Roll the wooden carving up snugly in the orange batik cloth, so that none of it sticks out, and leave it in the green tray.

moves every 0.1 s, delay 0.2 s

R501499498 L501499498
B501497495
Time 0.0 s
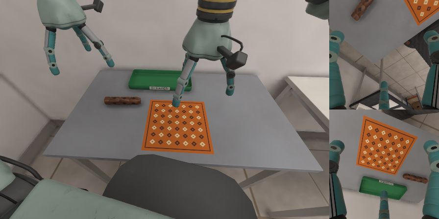C549 R523548318500600500403500525142t500418647i571541647m429541647e587510299 L443543342500600500597500476142t500582647i571459647m429459647e394488291

B503491484
L503498499 B505487475
B504488477
hold
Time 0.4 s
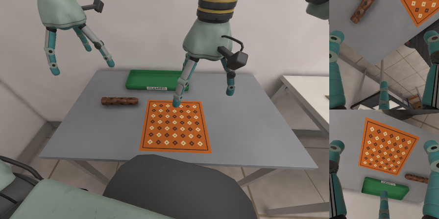C549 R523548318500600500403500525142t500418647i571541647m429541647e587510300 L443543342501600500597499476142t500582647i571459647m429459647e395488290

hold
hold
hold
R500499500
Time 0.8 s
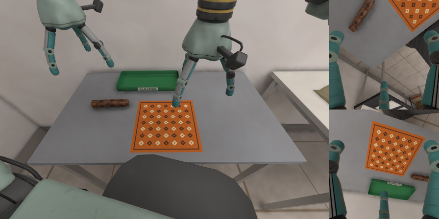C549 R522549318499600500403499525142t500418647i571541647m429541647e586510299 L442543342500600500597500476142t500582647i571459647m429459647e393488290

hold
hold
hold
hold
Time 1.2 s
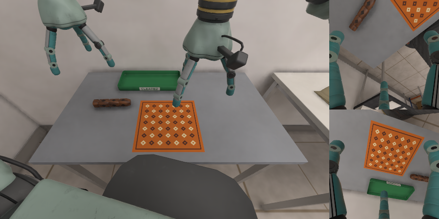C549 R523548318500600499403500525142t500418647i571541647m429541647e587510299 L443543342500600500597500476142t500582647i571459647m429459647e395488291

hold
hold
hold
hold
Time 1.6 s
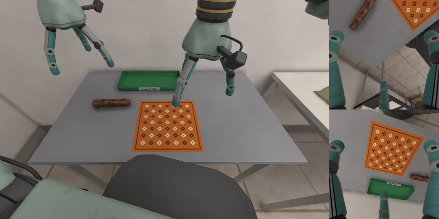C549 R523548318500600499403500524142t500418647i571541647m429541647e587510299 L443543342500600500597500476142t500582647i571459647m429459647e395488291

L501498499
L497498499500498500500
L492498499501496500500
L487497499502493499500
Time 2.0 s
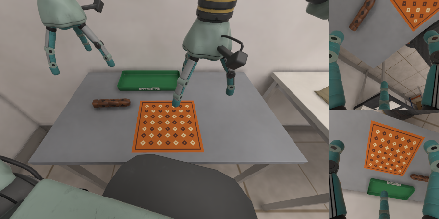C549 R523548318500600499403500525142t500418647i571541647m429541647e587510299 L443543342500600500597500476142t500582647i571459647m429459647e394488291

L482496499502490499500
L477496499502487499500e488504488
L471496498502485498500e486504485
L467497498503483498500e483507482
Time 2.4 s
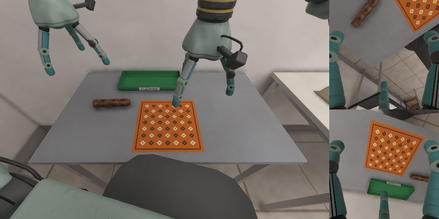C549 R523548318500600499403500525142t500418647i571541647m429541647e587510299 L438543342501600502599499485142t500582647i571459647m429459647e392489289

L463499497503480497500e481510481
L459501496502478497500e479513480
L457504494502476495500e477516479
L455507493501475495500e476520478
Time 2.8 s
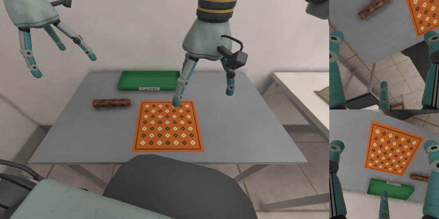C549 R523548318500600499403500525142t500418647i571541647m429541647e587510299 L426542342504600505600496507142t500582647i571459647m429459647e386492282

L455511492501473494500e476524478
L456515492500473493500e476528480
L458520491499472492500e476531481
L461526491497473491500e477535484
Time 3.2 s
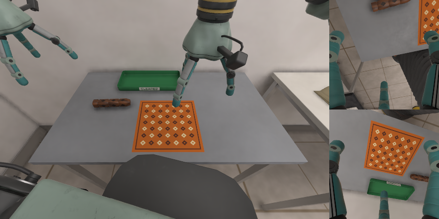C549 R523548318500600499403500525142t500418647i571541647m429541647e587510299 L410545341509599509592489536142t500582647i571459647m429459647e377499274

L466531492496473490500
L472535494495474490500
L478538496494475490500
L486541499493476491500e487544502
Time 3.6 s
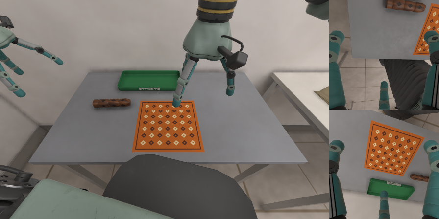C549 R523548318500600499403500525142t500418647i571541647m429541647e588510299 L397555338518598510574480565142t500582647i571459647m429459647e368511267

L493543502492478491500e490546508
L502544505491480491500e493547514
L509543508490482492500e497545520
L516541511490484494500e500542525
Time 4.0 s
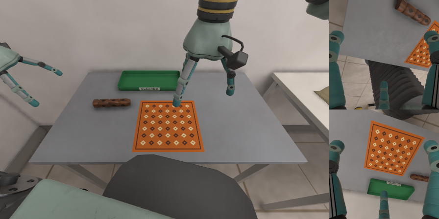C549 R523548318500600499403500525142t500418647i571541647m429541647e588510299 L392570339527596508550479584142t500582647i571459647m429459647e363526266

L522538514490486495500e504539530
L527533516490488497500e508536533
Re499501501 L531529518490489498500e512530536
L534524520491490500500e513524539
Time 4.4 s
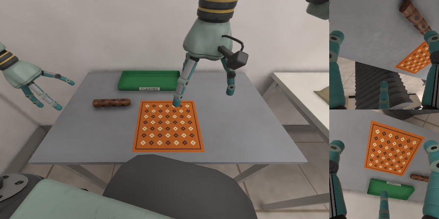C549 R523548318500600499403500525142t500418647i571541647m429541647e588510299 L398584343534594502531487594142t500582647i571459647m429459647e363540273

L536518521492491502500e517518541
L538513522493492505500e519510542
L536508521495493506500e521505541
L534503521496494508500e521498538
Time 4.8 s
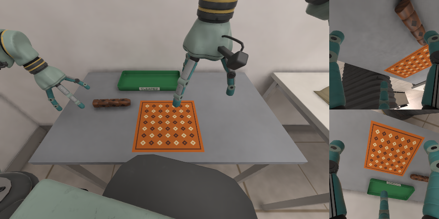C549 R523548318500600499403500525142t500418647i571541647m429541647e588510299 L409593350534594496519498598142t500582647i571459647m429459647e367549285

L531500519497494508500e522497536
L528496518498494509500e521491533
L525493517500494510500e521489530
Re499501501 L522490516501494510500e521485527
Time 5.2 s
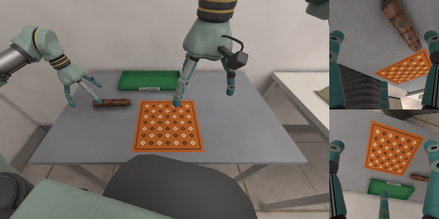C549 R523548318500600499403500525142t500418647i571541647m429541647e588510299 L420595357526596493512504599142t500582647i571459647m429459647e374550297

L519489515502494510500e521483525
L516488513502495510500e518483520
L513488512502495509500e518483519
L510487510502495508500e516485516
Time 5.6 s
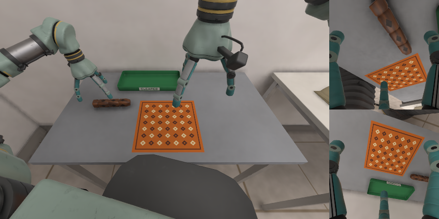C549 R523548318500600499403500525142t500418647i571541647m429541647e587510299 L427592363515599495504505600142t500582647i571459647m429459647e380545306

L508488509502496508500e515485514
L507489507503497507500e512486510
L505491505503497506500
L504493503
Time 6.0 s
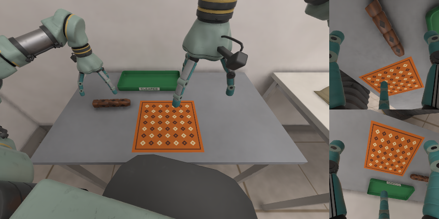C549 R523549318500600499403500525142t500418647i571541647m429541647e587510299 L430589367505600497498503600142t500582647i571459647m429459647e386540312

L502494501501498502500
hold
hold
L501498499
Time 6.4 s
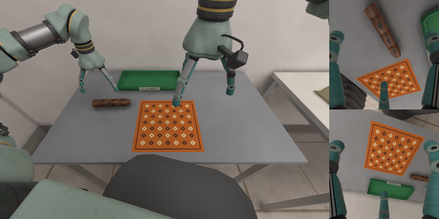C549 R523548318500600499403500525142t500418647i571541647m429541647e587510299 L431586369501600500495500600142t500582647i571459647m429459647e388536313

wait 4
L501498498
L502497497
hold
hold
hold
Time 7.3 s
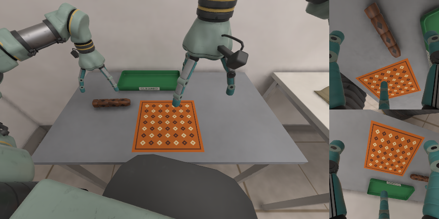C549 R523548318500600499403500525142t500418647i571541647m429541647e587510299 L431586369500600500495500600142t500582647i571459647m429459647e388536314

R503504498500495500500t500504500i497498500m503498500 L500500499t500496500i496502500m504502500
R507510497500489500500t500512500i490494500m510494500 L500502499t500488500i489506500m511506500
R514519496500479500500i490494500m510494500 L501506498t500488500i490506500m510506500
R519527496500471500500t500509499i491495499m509495499 L501509498t500490500i491506500m509506500
R523534495500465500500t500506500i491495500m509495500 L501511498t500494500i491506500m509506500
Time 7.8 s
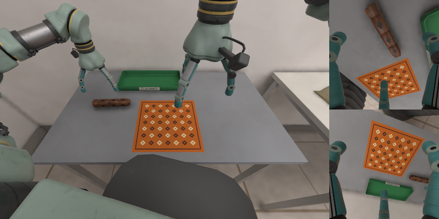C549 R523550318500600499402500520137t500424647i566538647m434538647e588510299 L431586369500600500495500600136t500577647i566462647m434462647e388536314

R524537494500462500500t500506500i490495500m510495500 L501511498t500495500i491505500m509505500
R525538494500461500500t500506500i490494500m510494500 L501512498t500495500i496502500m504502500
R525538494500460500500t500507500i490494500m510494500 L501512498t500494500i497502500m503502500
R526538494500460500500t500507500i490494500m510494500 L501513498t500501500i496502500m504502500
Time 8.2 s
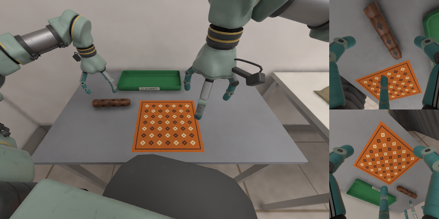C549 R530561317500600500402500482111t500434647i554531647m446531647e596517298 L431590368500600500495500600110t500565647i554469647m446469647e387538313

R526539494500460500500t500508500i490494500m510494500 L501513498t500493500i484509499m516509499
R526539495500460500500t500508500i490494500m510494500 L501512498t500497500i499500500m501500500
R525539495500460500500t500509500i490494500m510494500 L500512498t500491500i494503500m506503500
R525538495500460500500t500509500i489494500m511494500 L500512498t500500499i507496500m493496500
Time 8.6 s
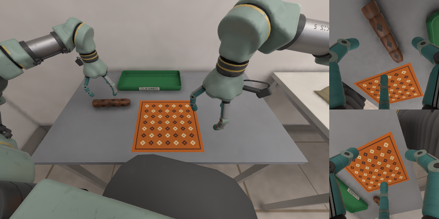C549 R539574315500600500422500438086t500444647i542524647m458524647e605524295 L431595368500600500495500600096t500561647i547473647m453473647e387540313

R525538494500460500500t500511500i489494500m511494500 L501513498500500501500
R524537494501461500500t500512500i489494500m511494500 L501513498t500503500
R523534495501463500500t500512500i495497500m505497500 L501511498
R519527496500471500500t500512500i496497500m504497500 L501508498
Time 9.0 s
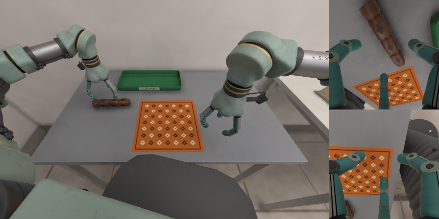C549 R547588314500600499459500409059t500455647i529517647m471517647e613531291 L431600368500600500495500600095t500557646i548472647m452472647e387543313

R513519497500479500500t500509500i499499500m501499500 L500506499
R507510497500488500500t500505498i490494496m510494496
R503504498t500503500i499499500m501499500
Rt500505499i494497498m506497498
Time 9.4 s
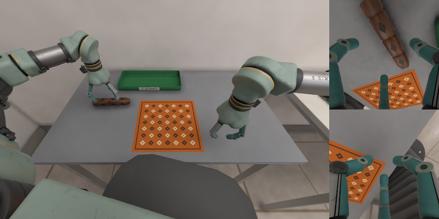C549 R554599313500600500496500400039t500470647i523513647m477513647e619535287 L431604368500600500495500600099t500558647i550471647m450471647e387544313

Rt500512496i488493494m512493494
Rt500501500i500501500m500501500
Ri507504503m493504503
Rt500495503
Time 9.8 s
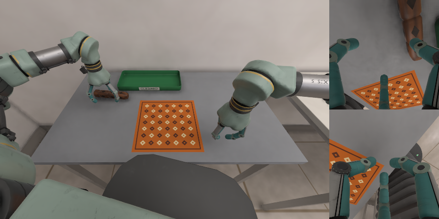C549 R555600313500600500501500400022t500477645i515508644m485508644e619536286 L431604368500600500495500600099t500558647i550471647m450471647e387545313

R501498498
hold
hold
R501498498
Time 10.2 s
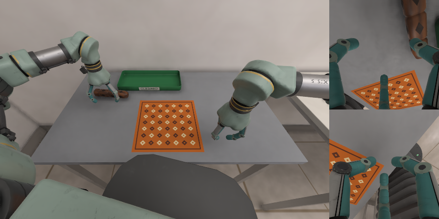C549 R555600313500600500501500400033t500475647i521512647m479512647e619536286 L431604368500600500495500600099t500558647i550471647m450471647e387545313

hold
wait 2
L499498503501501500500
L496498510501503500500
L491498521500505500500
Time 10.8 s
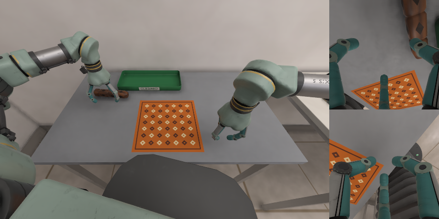C549 R555600312500600500500500400034t500475647i522512647m478512647e620535286 L431604368500600500495500600099t500558647i550471647m450471647e387545313

L488498529500507500500
L485498535500508500500
L485498535501509500500
L487498529501508500500
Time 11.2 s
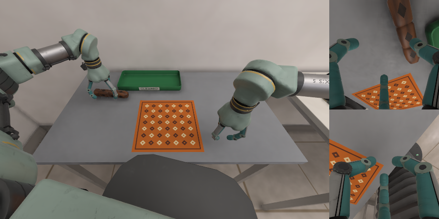C549 R555600313500600500500500400034t500475647i522512647m478512647e620535286 L428604376500600500501500600099t500558647i550471647m450471647e389544316

L491498520
L496498510501503500500
L499498504
L500498500
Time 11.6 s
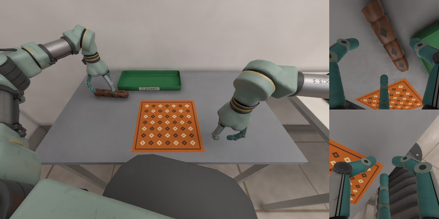C549 R555600312500600500500500400034t500475647i522512647m478512647e620535286 L423604386500600500509500600099t500558647i550471647m450471647e395543320

hold
hold
L500503499t500490500i493504500m507504500
L500509499t500487500i490506500m510506500
L500517499i490506500m510506500
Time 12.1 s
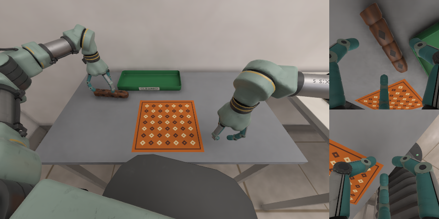C549 R555600312500600500500500400034t500475647i522512647m478512647e620535286 L423604386500600500510500599099t500558647i550471647m450471647e395543321

L500523499t500492500i490506500m510506500
L500527498t500489500i490506500m510506500
L500526499t500488500i489506500m511506500
L501523499t500487500i489506500m511506500
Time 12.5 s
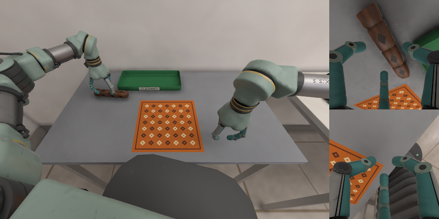C549 R555600312500600500500500400034t500475647i522512647m478512647e620535286 L423611387500600500510500599070t500543647i537479647m463478647e395546321

L501518499t500489500i489506500m511506500
L501512498t500495498i494503498m506504498
L500507498t500488494i488509493m513510493
Lt500479490i481514488m519515488
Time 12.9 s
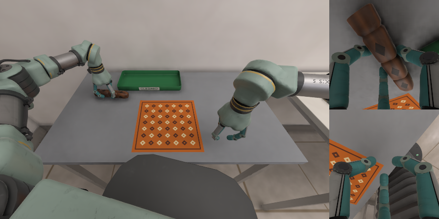C549 R555600312500600500500500400034t500475647i522512647m478512647e620535286 L423619387500600500510500599045t500532648i525484647m475483647e396551321

Li484513491
Lt500475490i487515493m513515493
Li494515496m507515496
Lt500476491i495516496m505516496
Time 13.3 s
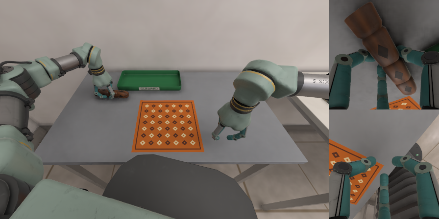C549 R555600312500600500500500400034t500475647i522512647m478512647e620535286 L423621387500600500510499599031t500532646i514486641m486486641e396552321

hold
Li496517495m504517495
hold
Lt500475490i497517495m503517495
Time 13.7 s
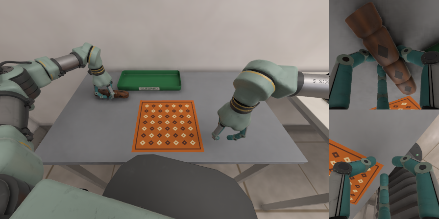C549 R555600312500600500500500400034t500475647i522512647m478512647e620535286 L423620387500600500510499599031t500532646i514487643m486487643e396552321

hold
Li498517495m502518495
L501498499
L501494498i499518496m500518496
L501488498
L501478497i501518496m499518496
L502469496500500501500
L506463492
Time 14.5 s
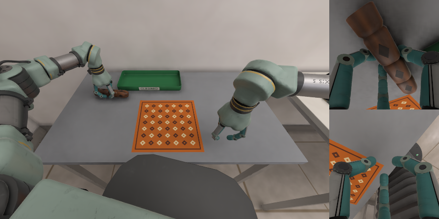C549 R555600312500600500500500400034t500475647i522512647m478512647e620535286 L423619386500600500510500599031t500533647i514488643m485488643e396551321

L512463487
L523468480499499500500
L534476473
L545485466499498500500
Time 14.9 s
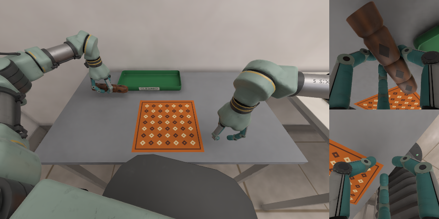C549 R555600312500600500500500400034t500475647i522512647m478512647e620535286 L425607384499600500510500599031t500534647i515488643m485488643e394546320

L552491461500498500500
L556495458500498500500t500473489
L558497457500498500500
L558497457500498499500
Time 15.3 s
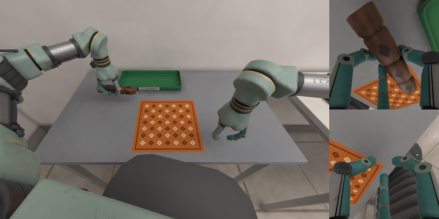C549 R555600312500600500500500400034t500475647i522512647m478512647e620535286 L440603372499600500508500600031t500534647i515488643m485488643e394543319

L558497457499497499500
L558497457
L558497457499498500500
L558497457500498500500
